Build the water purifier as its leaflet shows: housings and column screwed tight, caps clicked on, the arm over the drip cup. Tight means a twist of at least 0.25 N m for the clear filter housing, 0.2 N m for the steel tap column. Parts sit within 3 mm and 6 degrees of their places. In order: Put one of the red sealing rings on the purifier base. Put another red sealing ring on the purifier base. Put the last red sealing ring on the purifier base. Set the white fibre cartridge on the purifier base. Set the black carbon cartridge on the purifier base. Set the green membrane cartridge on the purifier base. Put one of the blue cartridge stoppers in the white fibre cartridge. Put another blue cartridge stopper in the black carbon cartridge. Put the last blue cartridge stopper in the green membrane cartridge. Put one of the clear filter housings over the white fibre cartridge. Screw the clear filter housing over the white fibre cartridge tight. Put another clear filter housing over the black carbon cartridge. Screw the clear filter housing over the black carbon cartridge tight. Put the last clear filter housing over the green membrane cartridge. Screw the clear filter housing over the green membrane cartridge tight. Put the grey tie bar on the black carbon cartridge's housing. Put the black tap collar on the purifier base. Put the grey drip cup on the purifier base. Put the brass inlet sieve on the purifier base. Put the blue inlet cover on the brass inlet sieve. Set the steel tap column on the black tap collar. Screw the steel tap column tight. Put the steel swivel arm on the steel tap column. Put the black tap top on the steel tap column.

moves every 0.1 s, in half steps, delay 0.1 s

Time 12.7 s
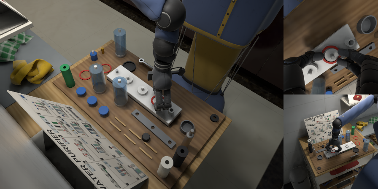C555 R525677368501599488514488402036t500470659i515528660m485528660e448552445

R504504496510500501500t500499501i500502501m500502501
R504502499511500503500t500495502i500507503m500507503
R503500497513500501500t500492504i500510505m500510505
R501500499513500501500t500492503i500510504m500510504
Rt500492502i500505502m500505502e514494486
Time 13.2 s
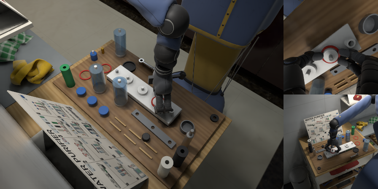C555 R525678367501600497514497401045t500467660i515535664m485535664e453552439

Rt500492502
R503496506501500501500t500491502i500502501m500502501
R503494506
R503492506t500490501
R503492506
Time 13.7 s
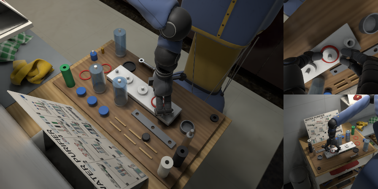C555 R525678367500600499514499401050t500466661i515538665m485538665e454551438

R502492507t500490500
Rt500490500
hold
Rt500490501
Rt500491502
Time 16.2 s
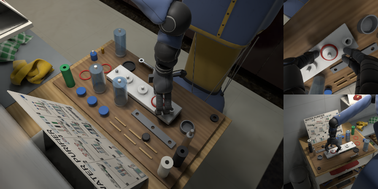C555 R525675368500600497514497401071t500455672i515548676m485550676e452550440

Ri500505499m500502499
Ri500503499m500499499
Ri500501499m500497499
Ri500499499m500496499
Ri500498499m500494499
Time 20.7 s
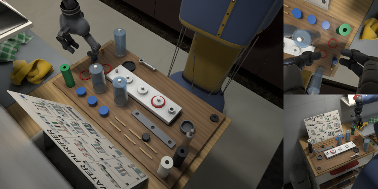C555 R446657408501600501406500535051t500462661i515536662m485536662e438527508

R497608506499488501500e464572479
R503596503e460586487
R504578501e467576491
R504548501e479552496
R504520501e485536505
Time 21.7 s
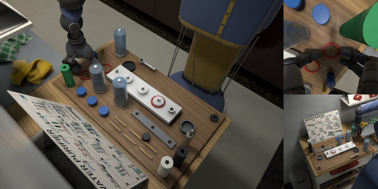C555 R445682409500600501404500530051t500462661i515536662m485536662e428548505

hold
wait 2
R501506499
R500518497
R500522497
R501518499
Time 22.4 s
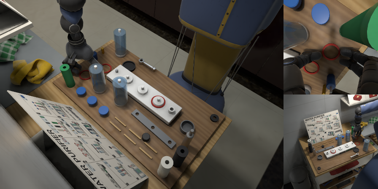C555 R445685409500600501404500530051t500462661i515536662m485536662e427550503

R503510500
Ri500500501
R503502500
R503500500m500500501
R503498500
Rt500502499i500497499m500497499
Rt500506498i500495498m500495498
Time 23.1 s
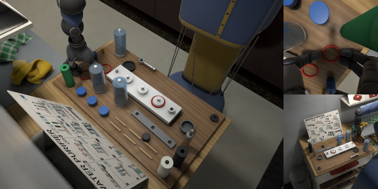C555 R445686408500600500404500530051t500463661i515536662m485536662e427550503

hold
Rt500499500i500501500
Rt500498500i500501500
Rt500500499i500499499m500497499
R501498501t500503498m500497499
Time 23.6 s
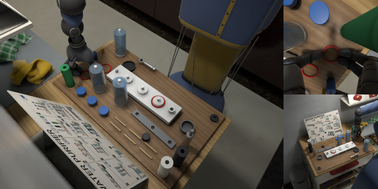C555 R445686408500600500404500530045t500465659i515534661m485531660e427550503

hold
Rt500504499i500497499m500496499
R503498500
Ri500497500
R503500500t500502500m500498500
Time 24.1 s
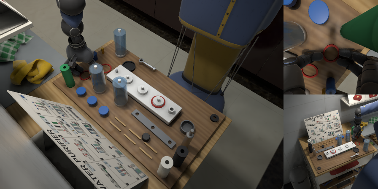C555 R445687408500600500404500530038t500469658i515531659m485528659e427550503

hold
Ri500498500m500498500
R503500500t500502500
hold
Rt500501500
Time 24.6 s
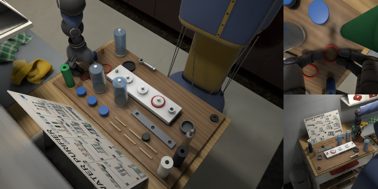C555 R445687408500600500404500530035t500470658i515529659m485526659e427551503

Rm500499500
Rt500500501i500499500
R503496500
R503492500
R503488500m500499500e493514510
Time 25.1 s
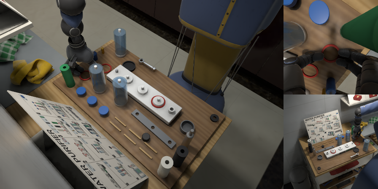C555 R445686408500600500404500530035t500470659i515529659m485526660e427550503

R503480500i500500501e492520511
R503476503t500499500e493516513
R504476501m500501500e497506509
R503476500
R501452499
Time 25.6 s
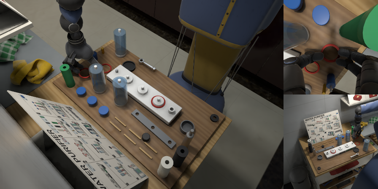C555 R445681408500600500404500530036t500469659i515529660m485526660e426552506

R503424500
R506400500
R511388497e519448515
R532392487e528434497
R559406476501502501500e531434477
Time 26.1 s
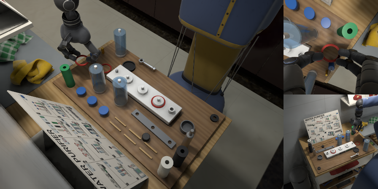C555 R448656407500600500404500530036t500469659i515529660m485526660e431539510

R583436466e528452457
R601466459501504499500e522470440
R610490456501504499500e520482430
R610496456e520486428
R611498457500502500500e520490428
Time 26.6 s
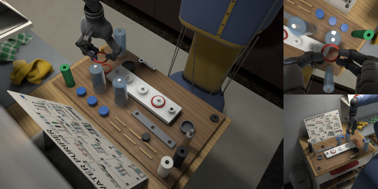C555 R473648397499600501405499532036t500469659i515529660m485526660e438529494

R612496456499504499500e524492423
R611504457e526496422
R608510457499504499500e527502417
R597534463e521518418
R582564470500502497500e513538421
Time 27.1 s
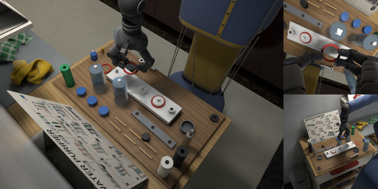C555 R502651385498600500406498535036t500469659i515530660m485526660e447527470

R551582482e500552436
R524584493e489558456
R507564498e483552478
R501538501e480546492
R501516501e484532499
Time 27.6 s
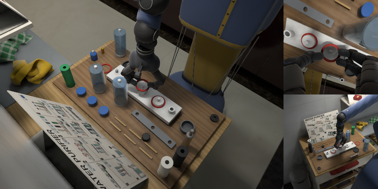C555 R509670382500600501407500536036t500469659i515529660m485526660e446540458

R503510503
R504508501
R503504500
R500500500
hold
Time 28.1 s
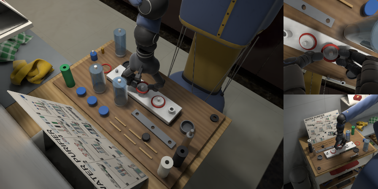C555 R509672383500600500407500536036t500469659i515529660m485526660e445542458

hold
hold
R506502506500500506500
R509506508503500511500
R510510507504500513500
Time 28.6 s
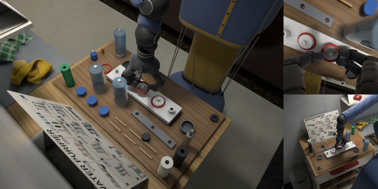C555 R509673384496600501407496536036t500469659i515530660m485526660e447541455

R508514500504500513500
R504516499504500510500
R503512500503500508500
R503508503
R503504503
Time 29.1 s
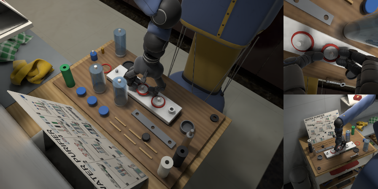C555 R509677384488599504407487535036t500469659i515530660m485526660e452541448

R499500501
R497500503
R497500503500500497500
R494502503499500496500
R494502503497500492500
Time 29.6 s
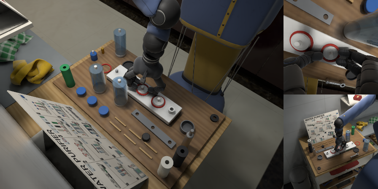C555 R509677384490599504407489535037t500467659i515528660m485526660e450542449

R497504503496502490500t500501500i500502500
R497504500494502489500t500499500i500503500m500503500
R499504496497500489500t500497500i500505500m500505500
R500502494498500493500t500495500i500507501m500506500
R503498494t500492506i500508506m500513506
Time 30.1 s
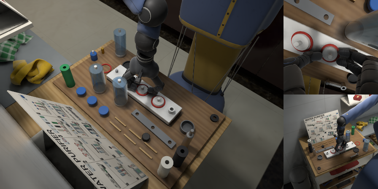C555 R508678383499600500407499536044t500464658i515532660m485529660e444546456

R504494496i500510509m500510506
R504492499i500504504m500506504
R503494500
R503492500t500501501i500499499
Rt500502500
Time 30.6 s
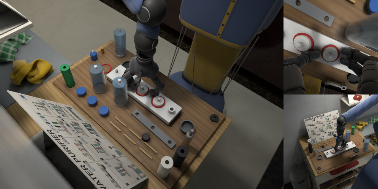C555 R508677383499600500407499536057t500458665i515538665m485538665e444546456

Rt500502499
hold
hold
R503490500t500502499i500499500m500499500
R503476500t500506499i500495499m500495499
R501448501t500502498i500499500m500499500e502472521
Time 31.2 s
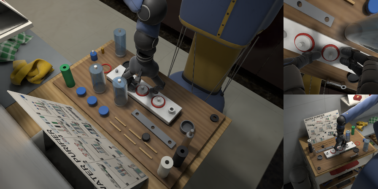C555 R509675383499600500407499536052t500462663i515537665m485537665e444544457

R499422504500498500500t500504499i500496499m500496499e505452535
R486404514500492500500t500508498i500493498m500493498e500444555
R469402529500484500500t500510497i500491497m500491497e493448574
R447426549500474500500e479466591
R428456566503466500500t500493501i500505500m500505500e468484605
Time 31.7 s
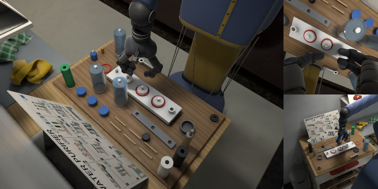C555 R502653389499600499403500525033t500473660i515528663m485528662e443531475

R416482572503462500500t500490501i500508500m500508500e464504607
R415502574503460500500e462516605
R415528576501460501500t500496500e461530598
R418554576501462501500e460546590
R423582571501464501500e460560576
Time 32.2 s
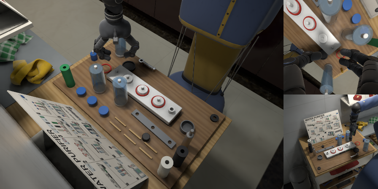C555 R478657409501600499401501488050t500463661i515536663m485536662e433536503

R432600562501466501500e464568560
R454600545501476501500e471564533
R475586526500488503500e479554510
R493554510e487534499
R500526503
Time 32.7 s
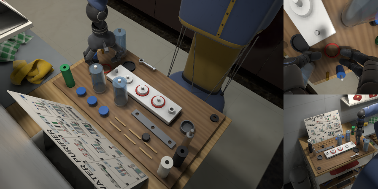C555 R466681420501600500405501470051t500463661i515536663m485536662e427550510

R503506500
R503502500
R503500500500500500500
R503498500
hold
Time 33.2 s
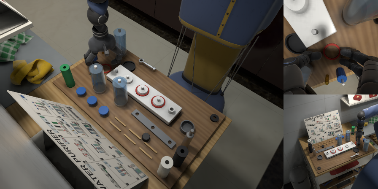C555 R466682420500600500405500470051t500463661i515536663m485536662e426551509

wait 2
R503498500
R500506497
R497516497
R499518499
R501516499
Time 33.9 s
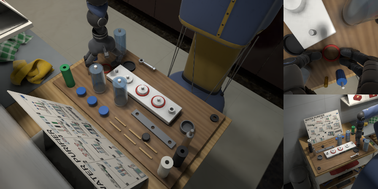C555 R466685419500600500405500470051t500463661i515536663m485536662e426553508

R503508500
Rt500500499
hold
hold
R501500501500498500500t500500501
Rt500504498i500496498m500496498
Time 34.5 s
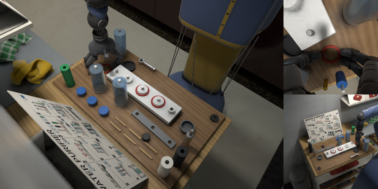C555 R466686419500600500405500469050t500463660i515536662m485535662e426554508

Rt500505498i500495498m500495498
R504498501t500500499
Rt500499500i500501500m500501500
R503498500t500501500i500501500m500501500
Rt500504499i500499499m500499499
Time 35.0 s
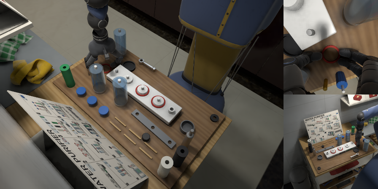C555 R466687419500600500405500469046t500464659i515533660m485533660e426554508

hold
hold
R503500500t500503499i500497499m500497499
hold
R503500500i500497500
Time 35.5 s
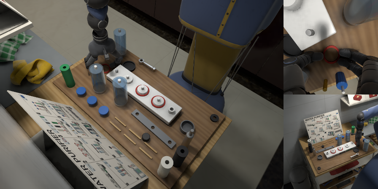C555 R466687419500600500405500469039t500469658i515531659m485531659e425554508

Rt500502500m500498500
R501500501
hold
Rt500502499m500498500
Ri500498500
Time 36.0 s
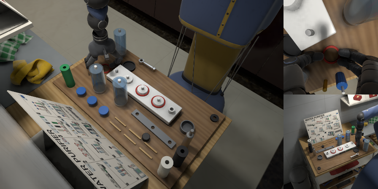C555 R466687419500600500405500469038t500469658i515530659m485530659e425554508

hold
R504500501t500502500
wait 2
R503490500
R501484501
R503478500
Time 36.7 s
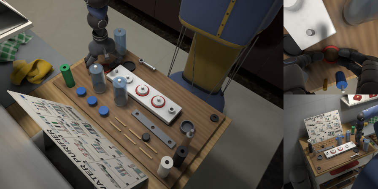C555 R466686419500600500405500469038t500469658i515529660m485529659e426554508

R503476500
R503474500t500503499
R503470500
R507444496
R515414490500502500500e517454508
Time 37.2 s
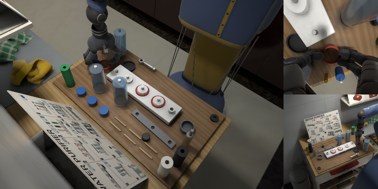C555 R466677419500600500405500469038t500469659i515530660m485529660e427550511

R539390471501504501500e525436485
R564382451501504501500t500502499e533430457
R582400435503506500500e536436432
R591430426501508499500e538448415
R585488432501506499500
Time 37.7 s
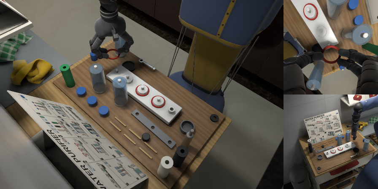C555 R483651405499600500403499474038t500469659i515530660m485529660e436532497

R570544445501504499500
R543578467499504499500
R522586485499502499500e488550455
R510564498
R504536501
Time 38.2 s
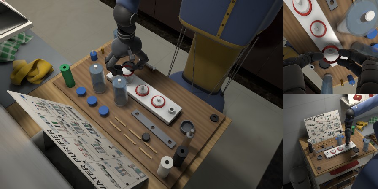C555 R493668397500600501403500476038t500469659i515530660m485529660e437539479

R503518503
R503510503
R503506500
R503504500
hold
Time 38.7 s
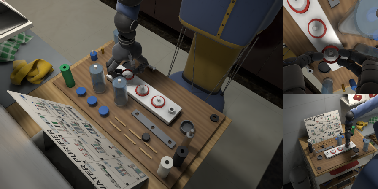C555 R493671397500600500403500476038t500469659i515529660m485529660e437542478

R501498501
hold
hold
hold
R506502500497500506500
R510508498496500510500
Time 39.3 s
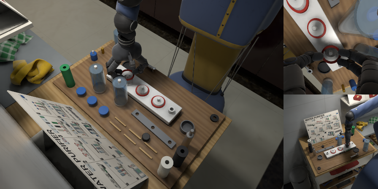C555 R493672397500600500403500476038t500469659i515530660m485529660e437541478

R510512498496500513500
R506514500497500514500
R504514501497500511500
R504512501499500507500
R501508501499500504500
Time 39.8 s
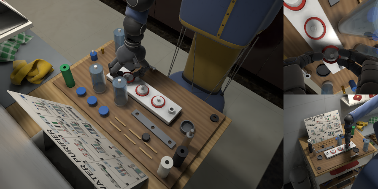C555 R494676397489599497403489477038t500469659i515529660m485529660e439541471

R501504501
R500500500
R499500499
R496500499501500499500
R496500499503500494500m500499500
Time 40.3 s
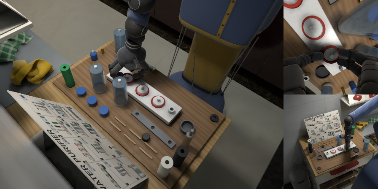C555 R493677397488599497404488477038t500469659i515529660m485529660e439542471

R496500499503500491500t500501501i500501502m500501502
R497502500503500489500t500497503i500506504m500506504
R500502500501500487500t500495503i500509505m500509505
R501502501503500489500t500493504i500509504m500509504e486512520
R504498501501500493500t500494503i500505502m500505502
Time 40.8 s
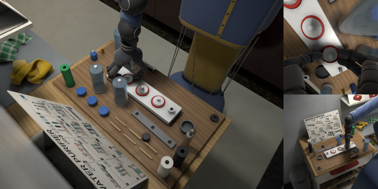C555 R492678397498600499403498476047t500465661i515535664m485535664e436545476

Rt500495502m500502501
R506496500t500498501
R504494501t500499500
R503492500t500500499
R503488500t500501499
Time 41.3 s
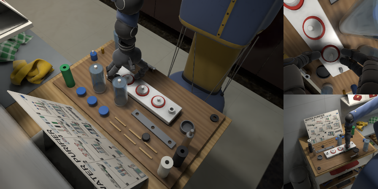C555 R493677397500600500403500476056t500460664i515538665m485538665e436545476

R503470500t500501500
R503450500
R503442500
R501444501e509470520
R503442500
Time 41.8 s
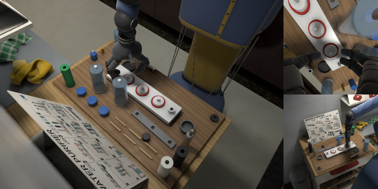C555 R493667397500600500403500476055t500461664i515538665m485538665e437538481

R503442500
R503442500
R503444500
R501444499e510472515
R503448500e510472515
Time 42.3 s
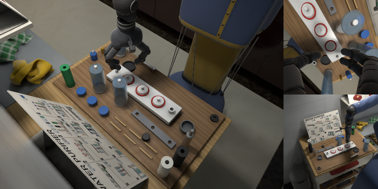C555 R493652397500600499403500476055t500461664i515538665m485538665e440530486

R503466500
R503486500
hold
hold
hold
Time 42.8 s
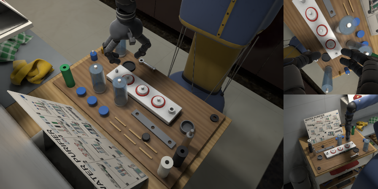C555 R493647397500600500403500476055t500461664i515538665m485538665e441528487

R504498501t500493506i500507505m500507505
Rt500476514i500523513m500523513
Rt500462514i500539514m500539514
Rt500460507i500538508m500537508
Rt500473501i500530500m500530500
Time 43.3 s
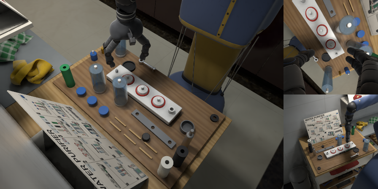C555 R493647397500600500403500476128t500424679i515575680m485575680e441528487

Ri500516498m500516498
Rt500493499
Rt500496499
Rt500497499
R503496500t500503499i500495500m500495500
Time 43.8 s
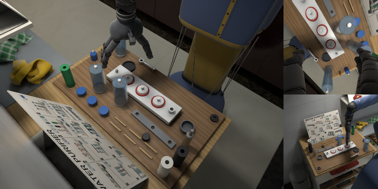C555 R493647397500600500403500476152t500408677i515591678m485591678e441528487

R504490496t500512499i500487500m500487500
R507480490500502500500t500512500i500488500m500488500
R512468476500504500500t500511500i500488500m500489500
R515462462500506500500t500507500i500488500m500489500
R519472452500506500500t500506500i500488500m500488500
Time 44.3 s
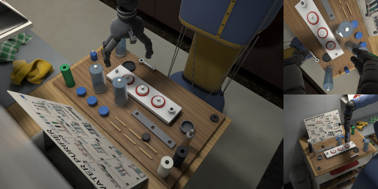C555 R495641392500600500402500479128t500424677i515573678m485574678e444525484

R522486446500506500500t500505500i500488500m500489500
R523494444501508501500t500507500i500488500m500488500
R522496446500508500500t500507500i500488500m500488500e523498447
R522498446499508501500t500508500i500488500m500488500e522498452
R522498446499508501500t500509500i500488500m500488500e522504452
